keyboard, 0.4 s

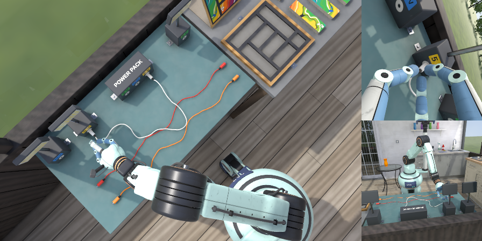R -320 1017 55, -73 50 46, 26 -43 87, 12, tips 0 -14 146, 12 7 147, -12 7 146. Base. Camera 1914, 0 99 14, 100 0 0

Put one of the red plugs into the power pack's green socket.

> d15 r5 s35 k2 q25 l5
